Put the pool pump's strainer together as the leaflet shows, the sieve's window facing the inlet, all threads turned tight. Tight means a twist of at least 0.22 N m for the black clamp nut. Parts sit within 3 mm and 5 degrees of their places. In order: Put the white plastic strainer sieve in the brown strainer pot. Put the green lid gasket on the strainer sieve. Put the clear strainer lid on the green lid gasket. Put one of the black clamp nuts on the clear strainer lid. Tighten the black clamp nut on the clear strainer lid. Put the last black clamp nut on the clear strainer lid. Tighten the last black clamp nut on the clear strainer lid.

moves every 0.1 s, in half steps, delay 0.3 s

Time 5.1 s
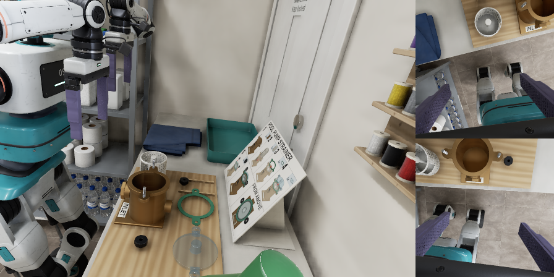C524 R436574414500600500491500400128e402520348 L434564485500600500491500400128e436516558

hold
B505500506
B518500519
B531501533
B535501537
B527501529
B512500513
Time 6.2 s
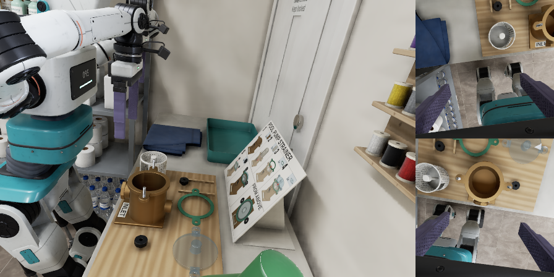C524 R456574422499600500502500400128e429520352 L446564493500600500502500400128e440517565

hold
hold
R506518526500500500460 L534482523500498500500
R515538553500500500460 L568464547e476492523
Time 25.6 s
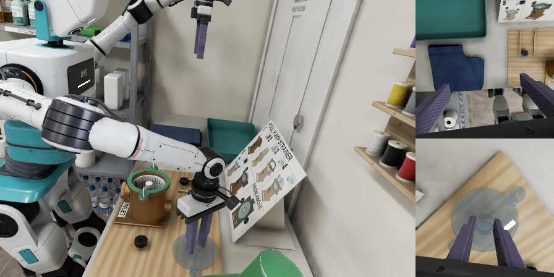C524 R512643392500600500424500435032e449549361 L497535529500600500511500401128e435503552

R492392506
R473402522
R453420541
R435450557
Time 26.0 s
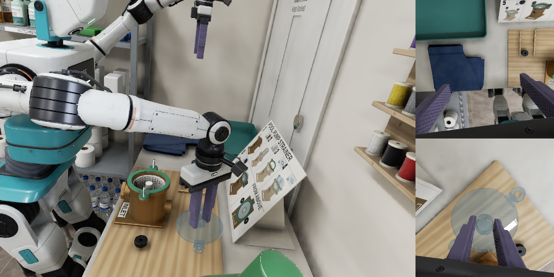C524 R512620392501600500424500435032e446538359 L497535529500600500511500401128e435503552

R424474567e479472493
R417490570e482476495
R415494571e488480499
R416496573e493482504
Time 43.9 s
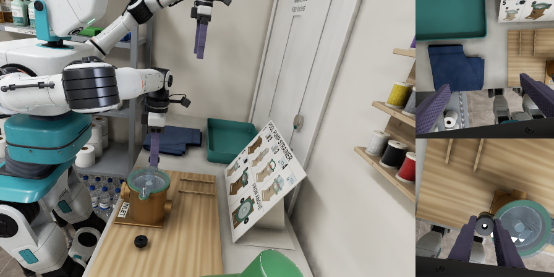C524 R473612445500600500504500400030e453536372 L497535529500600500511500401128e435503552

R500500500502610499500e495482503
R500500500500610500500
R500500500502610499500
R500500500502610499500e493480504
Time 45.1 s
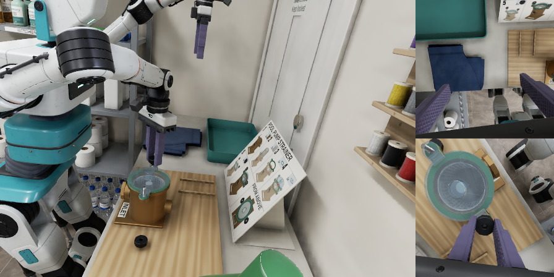C524 R473612444500600500436500577030e450523376 L497535529500600500511500401128e435503552

R500500500500610500500
R500500500500608500500
R500500500500610500500e486468521
R500500500500610500500
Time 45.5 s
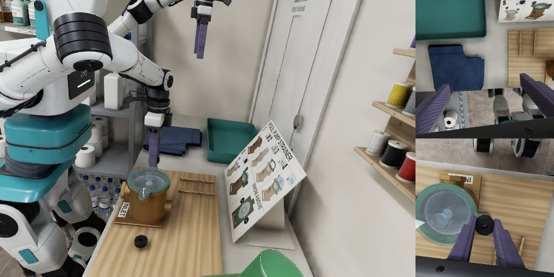C524 R473612445500600500513500599030e448518379 L497535529500600500511500401128e435502552

R500500500500610500500
R500500500500610500500
R500500500500610500500
R500500500500602500514
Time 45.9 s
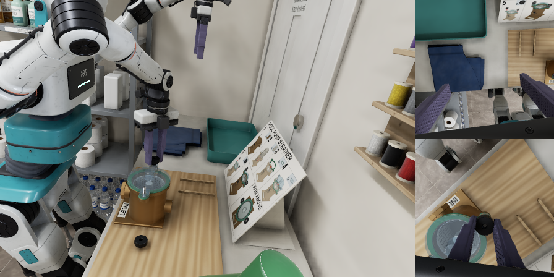C524 R473612445500600500581500558030e445511383 L497535529500600500511500401128e435503552

R500500500500564500500
hold
hold
hold
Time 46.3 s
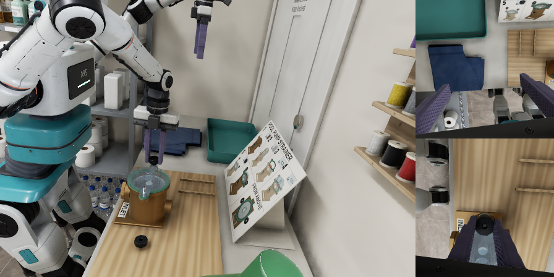C524 R473612445500600500599500485030e442505388 L497535529500600500511500401128e435503552

hold
R500500500500456500500
R500500500500412500500
R500500500500398500500
R500502500499396498500
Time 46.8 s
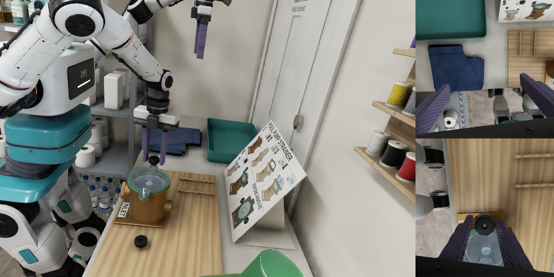C524 R473612445500600500598500482044e441504389 L497535529500600500511500401128e435503552

R500500500499396498500e511524481
R500500500500396500500
R500500500500396500500
R502500499500396500500
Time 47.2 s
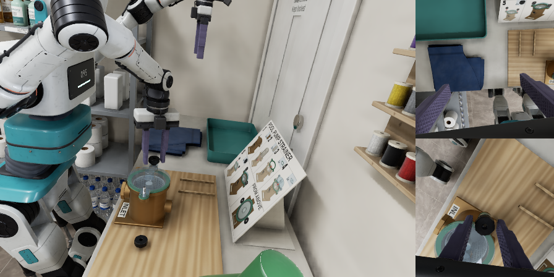C524 R473612445500600500586500550044e445510383 L497535529500600500511500401128e435503552

R500500500500396500500
R500500500500396500500e509522487
R500502500500396500500
R500500500500396500500
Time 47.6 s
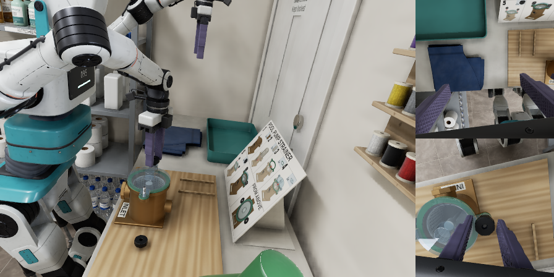C524 R473612445500600500525500597044e447517379 L497535529500600500511500401128e435503552

R500500500500396500500
R500500500500396500500e505518493
R500500500500396500500
R500500500500396500500
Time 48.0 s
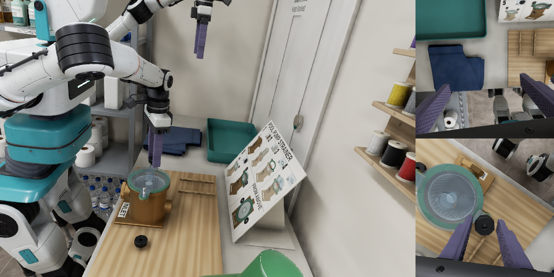C524 R473612444500600500450500586044e449522376 L497535529500600500511500401128e435502552

R500500500500396500500
R500502500500396500500e504516496
R500500500500396500500
R500500500500396500500
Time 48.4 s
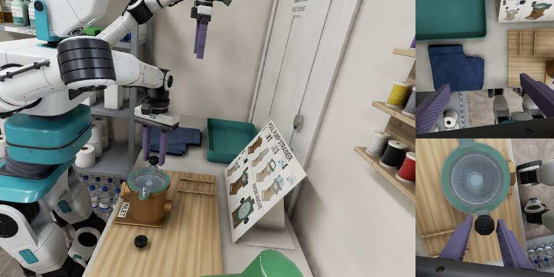C524 R473612445500600500403500526044e451527375 L497535529500600500511500401128e435503552

R500500500500396500500
R500500500500396500500e504512498
R500500500500396500500
R500500500500396500500
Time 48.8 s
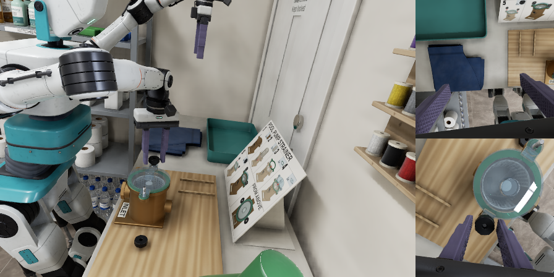C524 R473612444500600500413500450044e452531373 L497535529500600500511500401128e435503552

R500502500499396498500
R500500500499394498500e504512498
R498500501500394500500
R500500500498404501500
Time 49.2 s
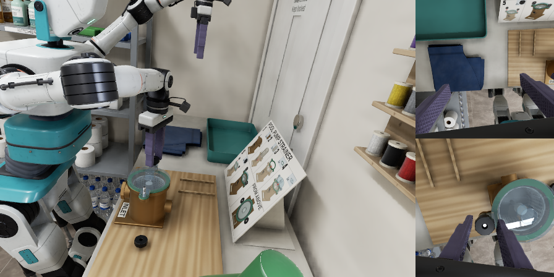C524 R473612445500600501474501403044e453534372 L497535529500600500511500401128e435503552

R502502499498440501500
R500500500500478500500
hold
R500500500500500500476
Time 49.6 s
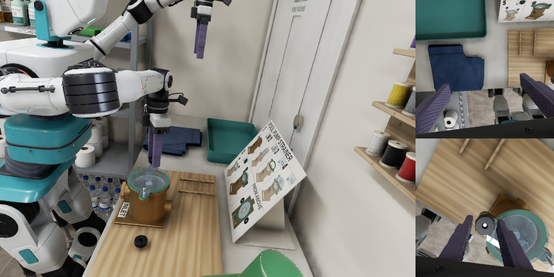C524 R473612444500600500548500413044e454538372 L497535529500600500511500401128e435503552

hold
R500500500
hold
hold
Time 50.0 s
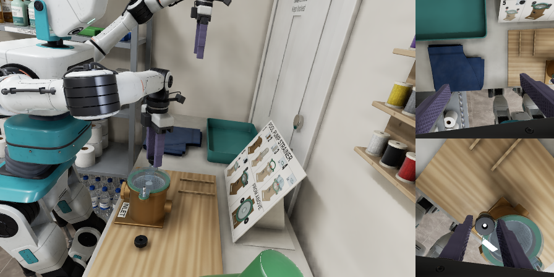C524 R473612445500600500557500418044e454538372 L497535529500600500511500401128e435503552

hold
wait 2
R500500500500548500500e496486502
R500500500500594500500
R500500500500610500500
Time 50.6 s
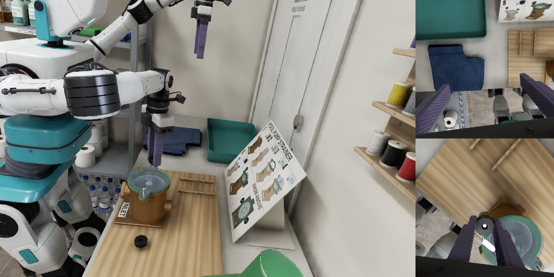C524 R473612445500600500557500418030e454538372 L497535529500600500511500401128e435503552

R500500500500610500500e496484502
R500500500500610500500
R500500500500610500500
R500500500500612500500e496480504
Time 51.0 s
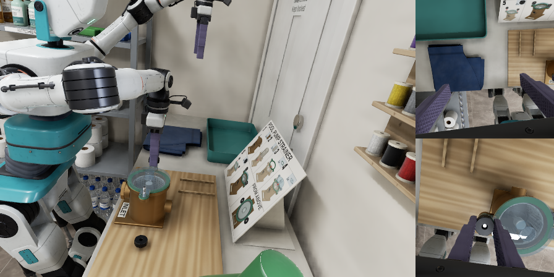C524 R473612445500600500495500400030e453536372 L497535529500600500511500401128e435503552

R500500500500612500500
R500500500500612500500
R500500500500610500500e494480505
R500500500500610500500
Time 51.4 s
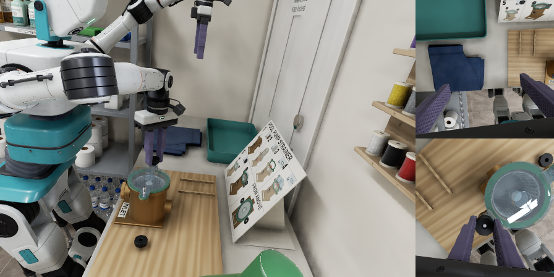C524 R473612444500600500423500436030e452532373 L497535529500600500511500401128e435503552

R500500500500612500500
R500500500500612500500e493476508
R500500500500610500500
R500500500500610500500
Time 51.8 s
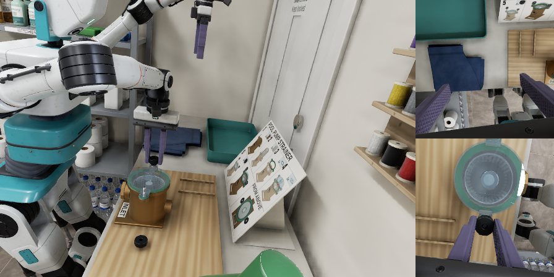C524 R473612444500600500401500514030e451528374 L497535529500600500511500401128e435503552

R500500500500612500500
R500500500500612500500e490472512
R500500500500610500500
R500500500500610500500
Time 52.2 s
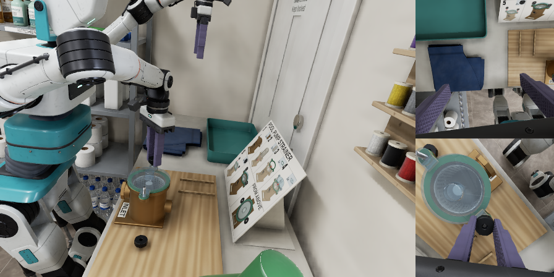C524 R473612444500600500444500583030e450523376 L497535529500600500511500401128e435503552

R500500500502612499500
R500500500502612499500e487468518
R500500500500610500500
R500500500500610500500
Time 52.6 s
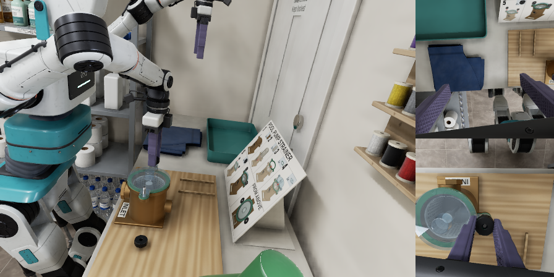C524 R473612445500600500524500597030e448518379 L497535529500600500511500401128e435503552

R500500500500612500500
R500500500500612500500
R500500500500602500514
R500500500500564500500
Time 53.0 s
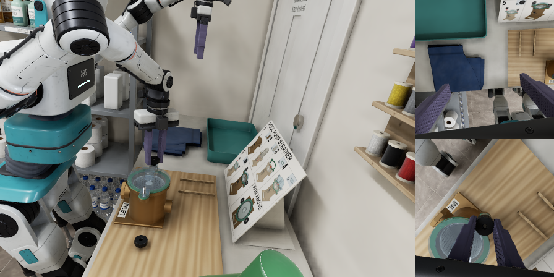C524 R473612445500600500588500548030e445511383 L497535529500600500511500401128e435502552

hold
R500500500500504500500
hold
hold
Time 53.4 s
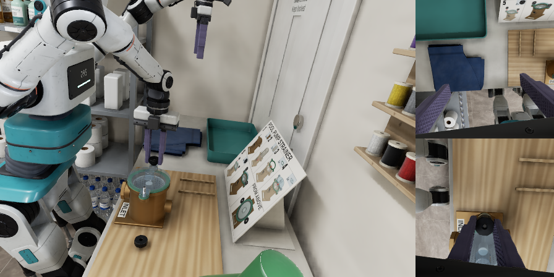C524 R473612445500600500599500489030e443506388 L497535529500600500511500401128e435503552

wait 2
R500500500500456500500
R500500500500412500500
R500500500500396500500
R500500500500396500500e512526479
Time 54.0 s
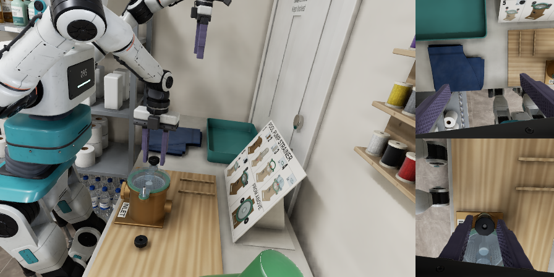C524 R473612445500600500599500489044e442506388 L497535529500600500511500401128e435502552

R500500500500396500500
R500500500502396499500
R502500499502396499500
R499500498499396498500
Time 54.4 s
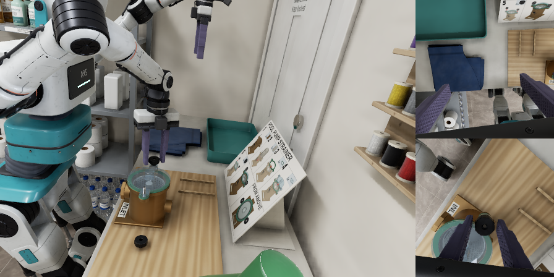C524 R473612445500600500582500557044e445512383 L497535529500600500511500401128e435503552

R500500500499396498500e508520489
R500500500500396500500
R500500500500396500500
R500502500500396500500
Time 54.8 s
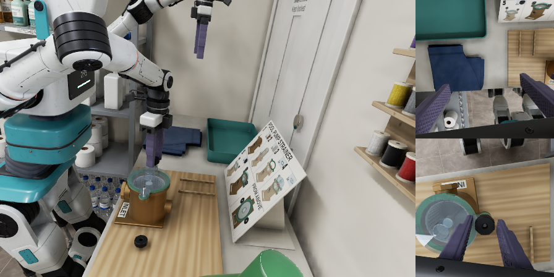C524 R473612444500600500518500598044e448518378 L497535529500600500511500401128e435503552

R500502500500396500500e506518495
R500500500500396500500
R500498500500396500500
R500500500500396500500
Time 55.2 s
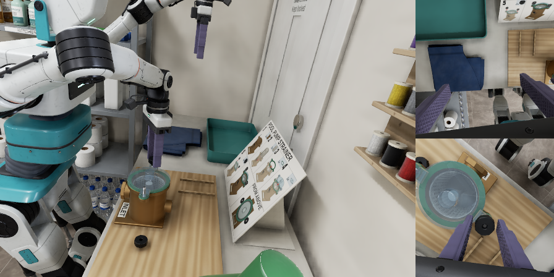C524 R473612445500600500443500582044e450523376 L497535529500600500511500401128e435503552

R500500500500396500500
R500500500499396498500e505516497
R500502500500396500500
R500500500500396500500e504514498
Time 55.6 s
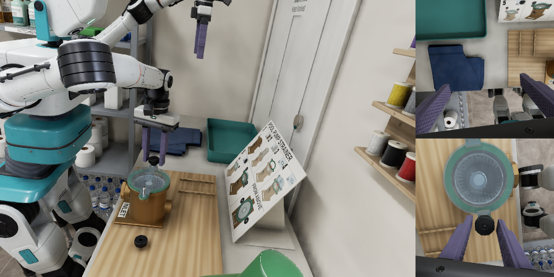C524 R473612445500600500402500518044e451528374 L497535529500600500511500401128e435503552

R500500500500396500500
R500500500500394500500
R500500500500394500500e504512498
R500500500499396498500
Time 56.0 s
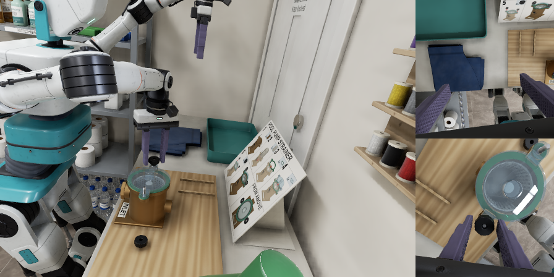C524 R473612445500600501417500444044e452532373 L497535529500600500511500401128e435503552

R500500500499396498500
R500502500498396501500
R500500500498396501500e504512500
R500500500500404500500
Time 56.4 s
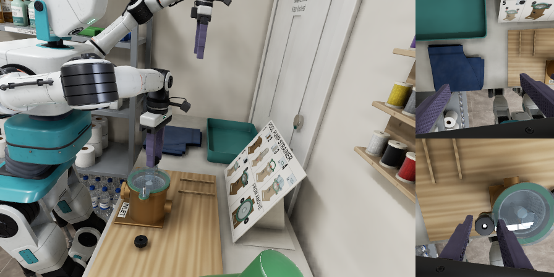C524 R473612445500600501482501402044e453535372 L497535529500600500511500401128e435503552

R500500500500440500500
R500500500500478500500
hold
R500500500500500500476
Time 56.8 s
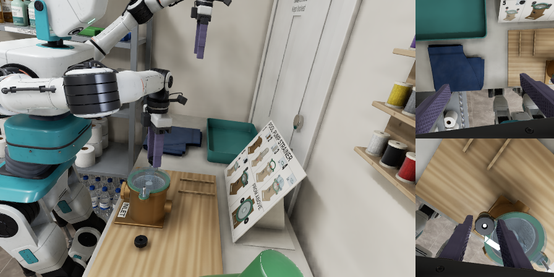C524 R473612445500600500555500416044e454538372 L497535529500600500511500401128e435502552

hold
hold
hold
hold
hold
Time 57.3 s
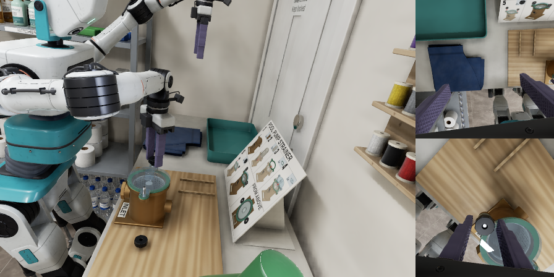C524 R473612445500600500563500422044e454538372 L497535529500600500511500401128e435503552

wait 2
R500500500500546500500
R500500500500594500500e496484502
R500500500500610500500
R500500500500610500500
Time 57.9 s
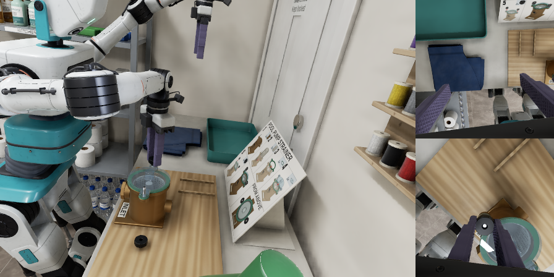C524 R473612445500600500563500422030e454538372 L497535529500600500511500401128e435503552

R500500500500610500500e496482504
R500500500500612500500
R500500500500612500500
R500500500500610500500e496482504
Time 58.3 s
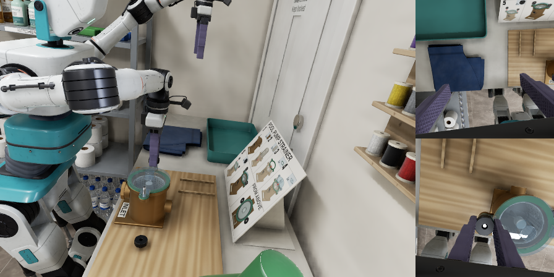C524 R473612445500600500493500400030e453536372 L497535529500600500511500401128e435503552

R500500500500610500500
R500500500500612500500
R500500500500612500500e496480504
R500500500500612500500
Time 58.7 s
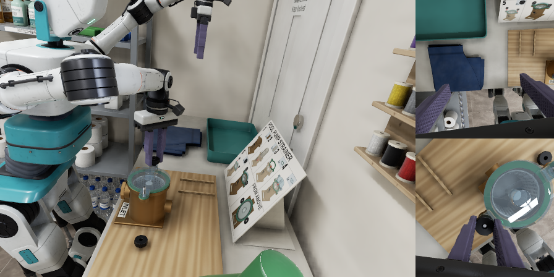C524 R473612445500600500421500438030e452532373 L497535529500600500511500401128e435503552

R500500500500610500500
R500500500500610500500e492476506
R500500500502612499500
R500500500502612499500
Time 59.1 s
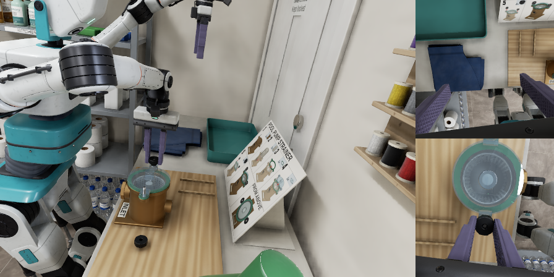C524 R473612445500600500402500517030e451528375 L497535529500600500511500401128e435502552

R500500500502610499500e491476509
R500500500502610499500
R500500500502612499500
R500500500500612500500e489472514
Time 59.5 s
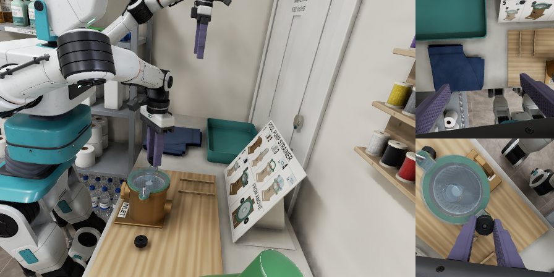C524 R473612445500600500447500585030e450523376 L497535529500600500511500401128e435503552

R500500500500610500500
R500500500502610499500
R500500500502612499500
R500500500500612500500e485466523
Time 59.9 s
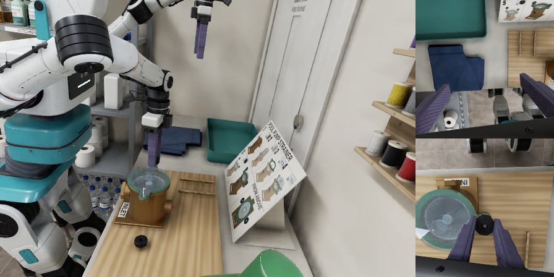C524 R473612445500600500527500596030e448517379 L497535529500600500511500401128e435503552

R500500500500610500500
R500500500500602500514
R500500500500564500500
R500500500500524500500
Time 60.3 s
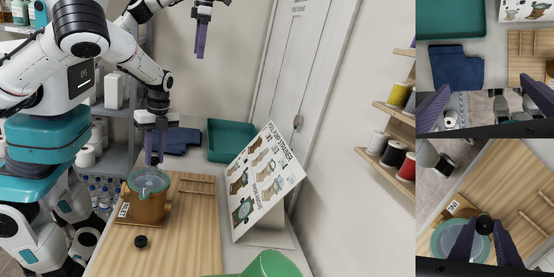C524 R473612445500600500590500545030e445511383 L497535529500600500511500401128e435503552

hold
hold
hold
hold
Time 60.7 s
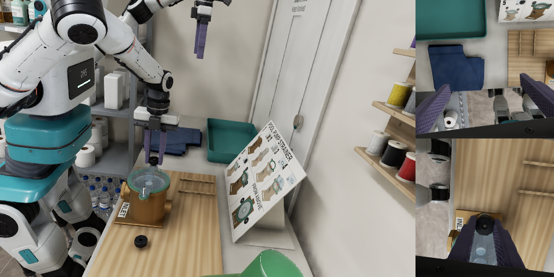C524 R473612445500600500600500496030e443507387 L497535529500600500511500401128e435503552

hold
R500500500500456500500
R500500500500412500500
R500502500500396500500
R500500500502396499500
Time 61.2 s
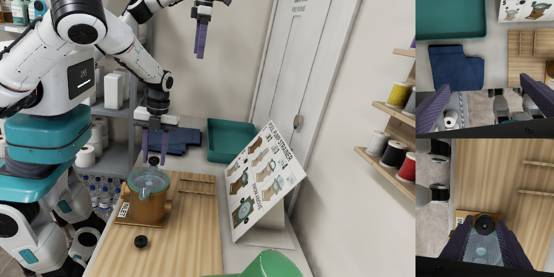C524 R473612445500600500600500496044e443507387 L497535529500600500511500401128e435503552

R500500500502396499500
R500500500499396498500
R500502500499396498500e508520489
R500500500500396500500
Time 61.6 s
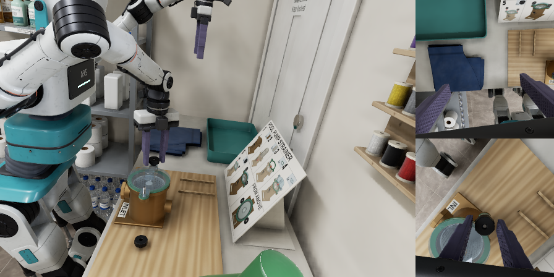C524 R473612445500600500578500563044e446513382 L497535529500600500511500401128e435503552

R500500500500396500500
R500500500500396500500
R500500500500396500500
R500500500500396500500e505518493
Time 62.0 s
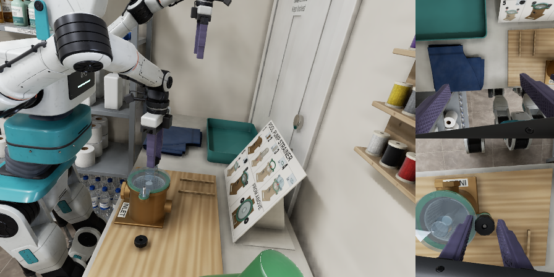C524 R473612445500600500510500599044e448519378 L497535529500600500511500401128e435503552

R500502500500396500500
R500500500500396500500
R500500500500396500500
R500500500500396500500e504514496
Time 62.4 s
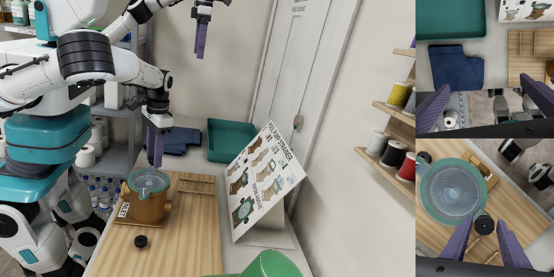C524 R473612445500600500437500578044e450524376 L497535529500600500511500401128e435503552

R500500500499396498500
R500500500500396500500
R500500500500396500500
R502500499500396500500
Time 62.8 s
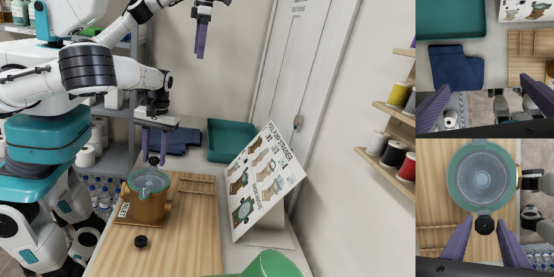C524 R473612445500600500401500511044e451528374 L497535529500600500511500401128e435503552

R500500500500396500500e504512498
R498502501500396500500
R500500500499396498500
R500500500499396498500
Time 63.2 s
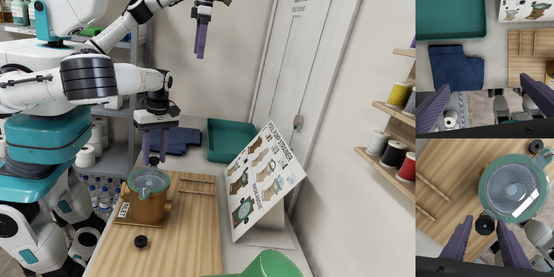C524 R473612445500600500422500437044e452533373 L497535529500600500511500401128e435503552

R500500500498396501500e504508503
R500500500498396501500
R500500500500396500500
R500502500500402500500
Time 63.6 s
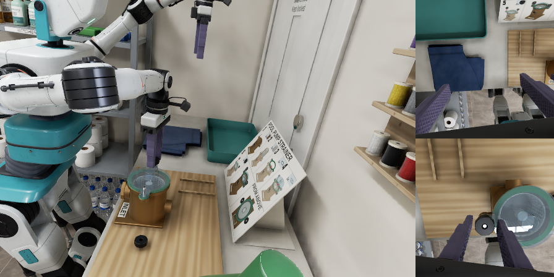C524 R473612445501600500489501401044e453536372 L497535529500600500511500401128e435503552

R500500500500438500500
hold
hold
R500500500500500500476
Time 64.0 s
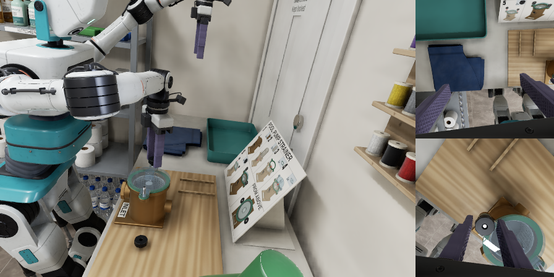C524 R473612445500600500561500421044e454539372 L497535529500600500511500401128e435503552

hold
hold
hold
hold
hold
